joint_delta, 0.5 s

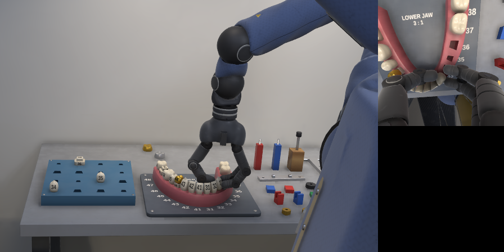R joints 8 122 -19 138 -60 13 -63, 406 -550 849, 1 0 -100, -96 -30 -1, 11, tips 0 -18 158, 15 14 159, -15 18 160. Torso joints 510. Base. Camera 94 777 1420, 27 -92 -30, -95 -31 7

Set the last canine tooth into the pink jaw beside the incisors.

R496496499501501493501497t500501500i500500500m500499500 B500500500
